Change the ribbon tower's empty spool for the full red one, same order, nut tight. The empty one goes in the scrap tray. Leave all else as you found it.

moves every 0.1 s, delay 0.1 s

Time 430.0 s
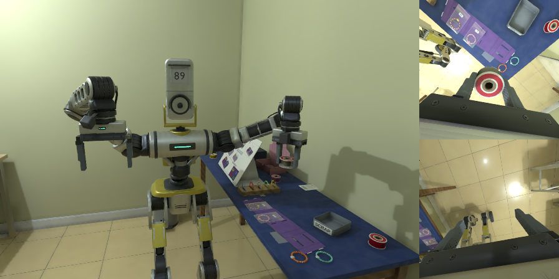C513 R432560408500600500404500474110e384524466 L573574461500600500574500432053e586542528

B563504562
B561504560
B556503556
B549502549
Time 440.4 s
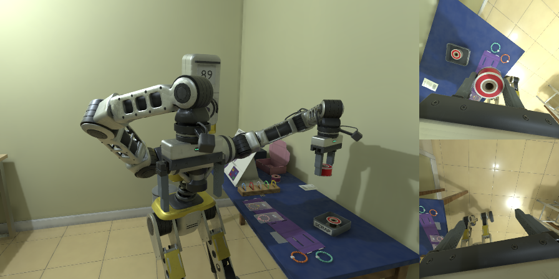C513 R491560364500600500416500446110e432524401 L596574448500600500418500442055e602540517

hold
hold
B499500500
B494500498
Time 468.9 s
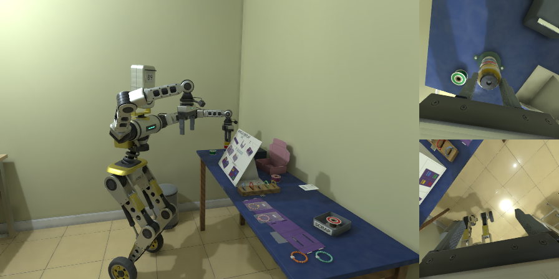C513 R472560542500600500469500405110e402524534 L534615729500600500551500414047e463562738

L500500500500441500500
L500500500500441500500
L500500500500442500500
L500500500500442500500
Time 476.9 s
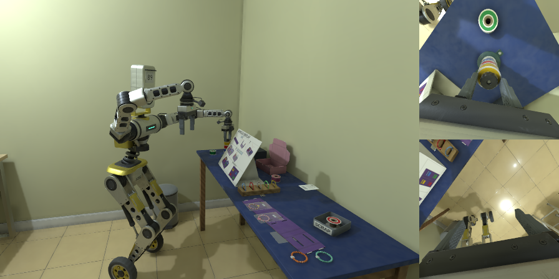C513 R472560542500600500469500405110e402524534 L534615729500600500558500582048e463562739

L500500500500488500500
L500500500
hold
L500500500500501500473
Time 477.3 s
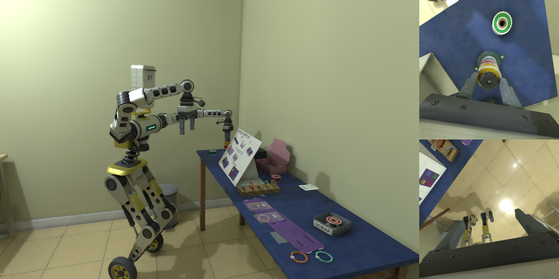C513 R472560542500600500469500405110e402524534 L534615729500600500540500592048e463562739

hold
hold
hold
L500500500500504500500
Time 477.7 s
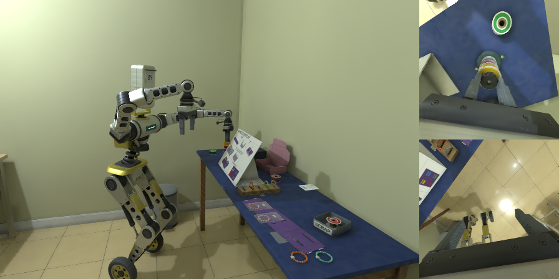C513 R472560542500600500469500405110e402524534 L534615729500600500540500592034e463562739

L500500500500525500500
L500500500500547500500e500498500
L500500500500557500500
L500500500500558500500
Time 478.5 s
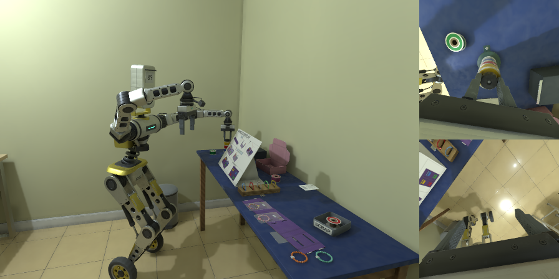C513 R472560542500600500469500405110e402524534 L534615729500600500598500478034e463562739

L500500500500559500500e499498500
L500500500501559500500
L500500500501559500500
L500500501501559500500
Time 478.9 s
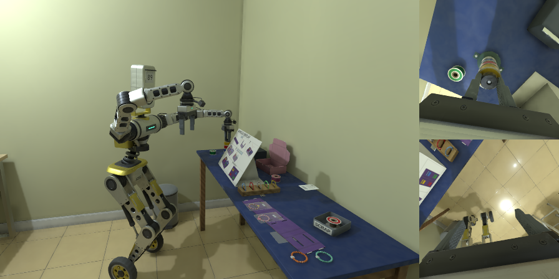C513 R472560542500600500469500405110e402524534 L534615729500600500544499410034e463562739

L500500501501559500500
L500500501501559500500
L500500500501559500500
L500500500501559500500e499498500
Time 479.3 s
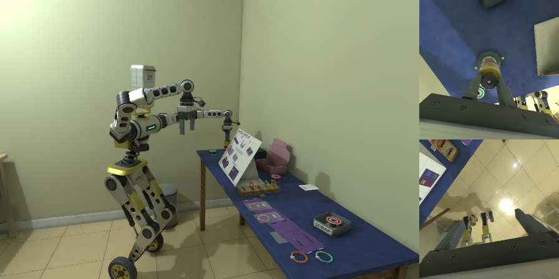C513 R472560542500600500469500405110e402524534 L534615729500600499457499410034e463563739

L500500500501559500500
L500500500501559500500
L500500500501559500500
L500500500500559500500
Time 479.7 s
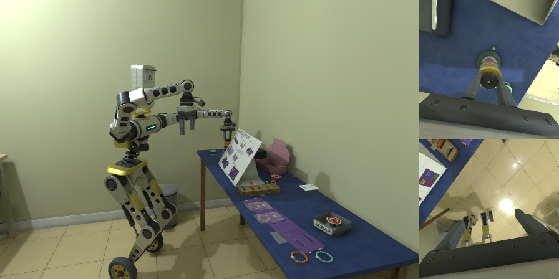C513 R472560542500600500469500405110e402524534 L534615729500600500403500477034e463563739

L500500500500559500500
L500500500500559500500
L500500500500559500500e499498500
L500500500500558500500
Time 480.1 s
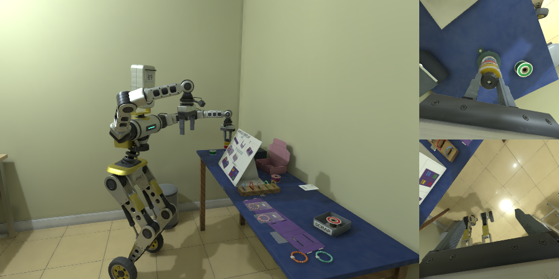C513 R472560542500600500469500405110e402524534 L534615729500600500422500562034e463564739

L500500500500558500500
L500500500500555500500
L500500500500534500500
L500500500500512500500
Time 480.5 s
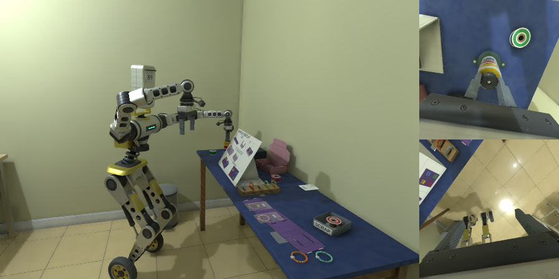C513 R472560542500600500469500405110e402524534 L534615729500600500491500600034e463564739

hold
hold
L500500500500500500514
hold
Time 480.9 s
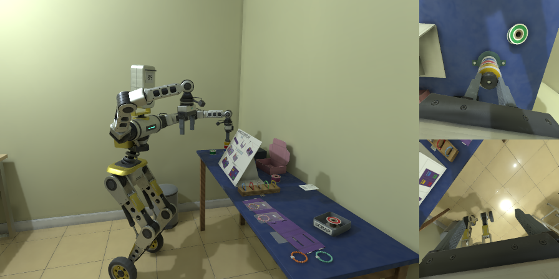C513 R472560542500600500469500405110e402524534 L534615729500600500496500600034e463564739

hold
hold
L500500500500496500500
L500500500500477500500
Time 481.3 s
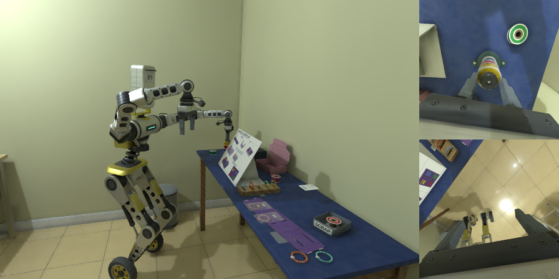C513 R472560542500600500469500405110e402524534 L534615729500600500495500600048e463564739

L500500500500458500500
L500500500500449500500e499497500
L500500500500447500500
L500500500500447500500
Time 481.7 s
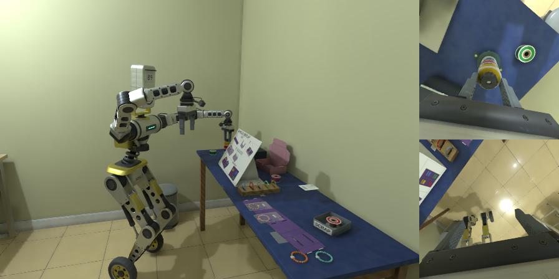C513 R472560542500600500469500405110e402524534 L534615729500600500437500578048e463564739

L500501501500447500500
L500500500500447499500
L500500500500447499500
L500500500500447500500
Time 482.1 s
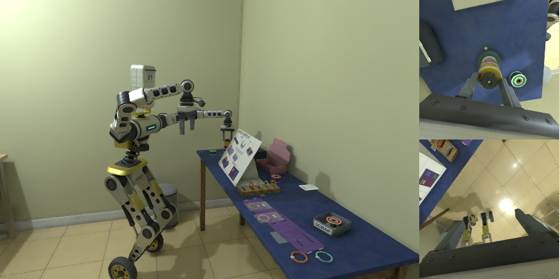C513 R472560542500600500469500405110e402524534 L534615729500600500400500508048e463564739

L500500500500447500500e500495499
L500499500500447500500
L500499500500447500500
L500501500500447500500
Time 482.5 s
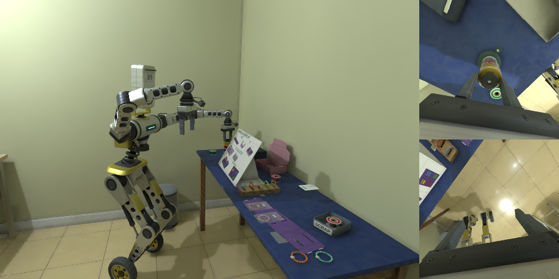C513 R472560542500600500469500405110e402524534 L534615729500600500425500434048e463563739

L500501500500447500500
L500500500500447499500
L500499500500447499500
L500500500500447500500
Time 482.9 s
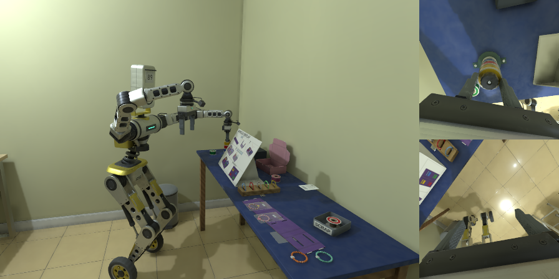C513 R472560542500600500469500405110e402524534 L534615729500600500496500400048e463563739

L500500500500447500500
L500500500500447500500e500495499
L500500500500451500500
L500499500500469500500
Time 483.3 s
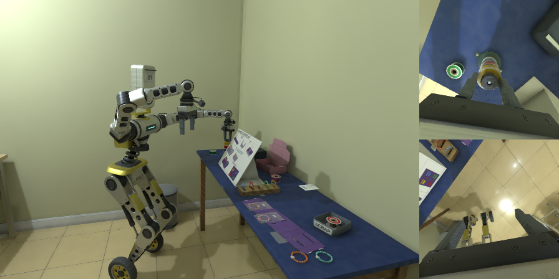C513 R472560542500600500469500405110e402524534 L534615729500600500569500428048e463562739

L500500500500489500500
hold
hold
L500500500500500500473
hold
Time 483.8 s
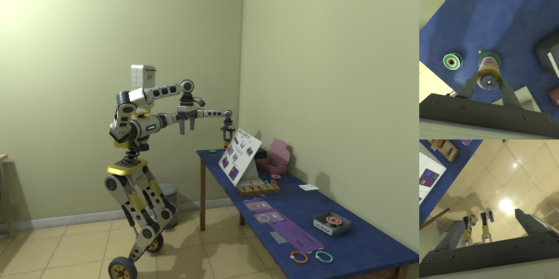C513 R472560542500600500469500405110e402524534 L534615729500600500581500442048e463562739

hold
hold
L500500500500504500500
L500500500500523500500
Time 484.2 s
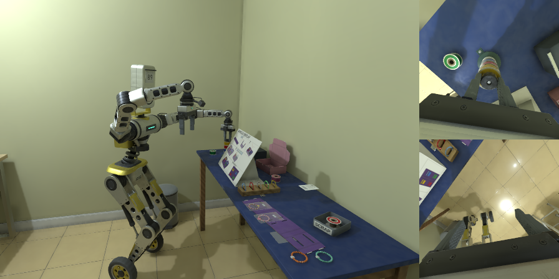C513 R472560542500600500469500405110e402524534 L534615729500600500581500442034e463562739

L499500500500544500500
L499500500500553500500
L499500500500554500500
L499500500500554500500
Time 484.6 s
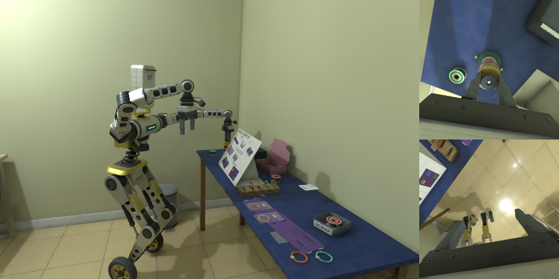C513 R472560542500600500469500405110e402524534 L535615729500600500539500408034e463562739

L499500500500554500500
L499500500500554500500
L499500500500554500500
L499500500501554500500e501499500
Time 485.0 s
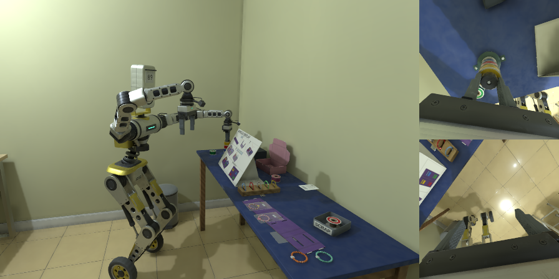C513 R472560542500600500469500405110e402524534 L535615729500600500459500409034e463563739

L499500501501554500500
L499501501501554500500
L500501501501554500500
L500501501500554500500
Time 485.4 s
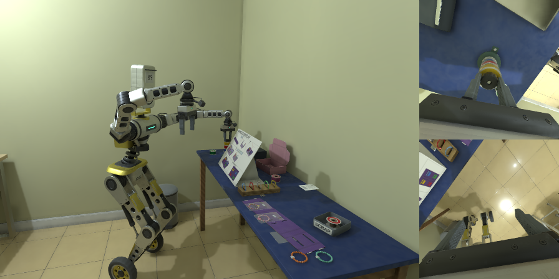C513 R472560542500600500469500405110e402524534 L534615729500600500405500468034e463564739

L500501501500554500500
L500501501500554500500e500497500
L500501501501551500500
L500501501501532500500
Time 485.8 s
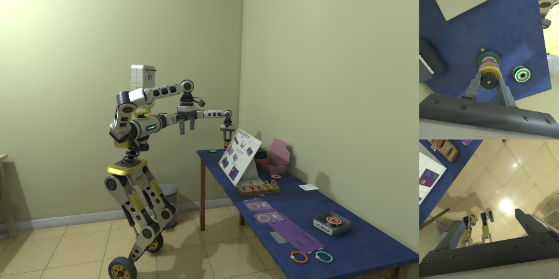C513 R472560542500600500469500405110e402524534 L534615729500600500412500547034e463564739

L500501501500512500500
hold
hold
L500500500500502500525
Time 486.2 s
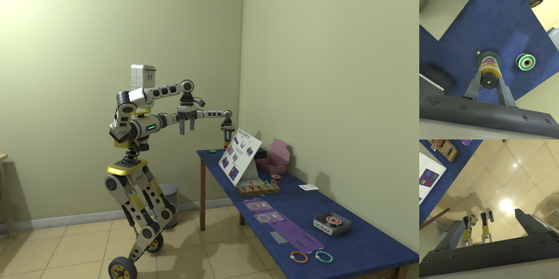C513 R472560542500600500469500405110e402524534 L534615729500600500428501569035e463563739

hold
L500500500
hold
L500498500
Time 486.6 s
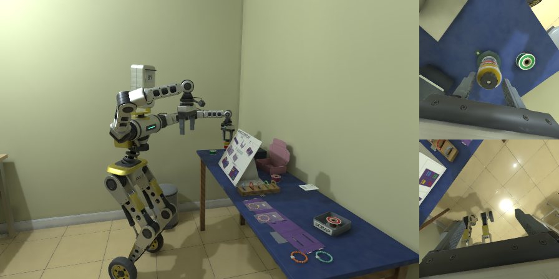C513 R472560542500600500469500405110e402524534 L534615729500600500429501570060e463563739

L500490500
L500480500
L500469499
L500460499
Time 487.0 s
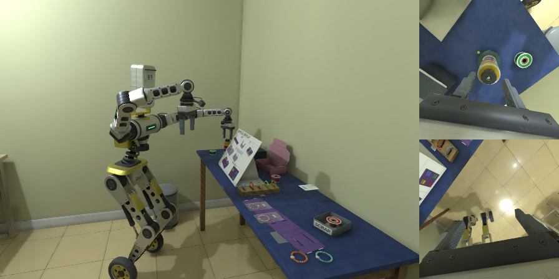C513 R472560542500600500469500405110e402524534 L534609729500600500429501571060e463562739

L500457500
L500458500
L500466500
L500475500
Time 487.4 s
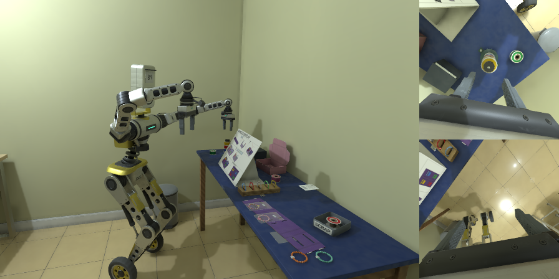C513 R472560542500600500469500405110e402524534 L534591729501600499429501571060e464556736

L500487500
hold
hold
hold
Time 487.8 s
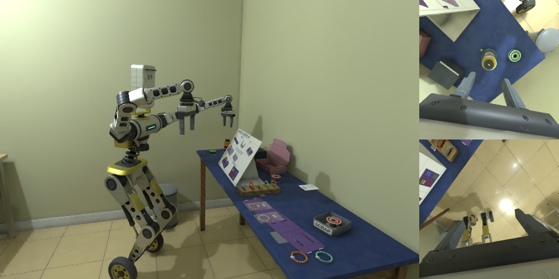C513 R472560542500600500469500405110e402524534 L534586729500600499429501571060e465553733

hold
hold
hold
hold
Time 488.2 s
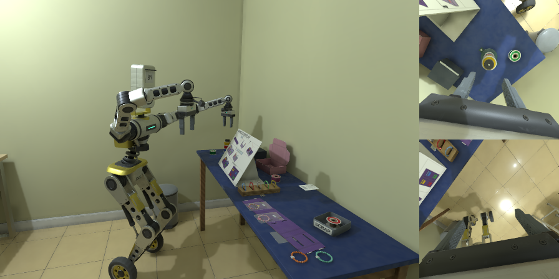C513 R472560542500600500469500405110e402524534 L534586729500600500429501571060e465553733

hold
hold
hold
hold
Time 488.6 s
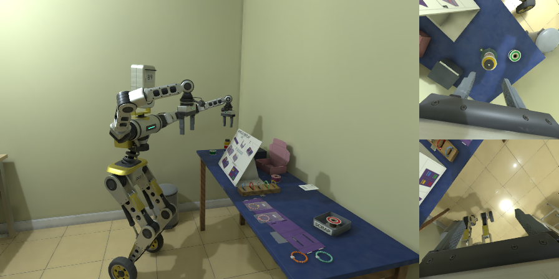C513 R472560542500600500469500405110e402524534 L534586729500600500429501571060e465553733

done
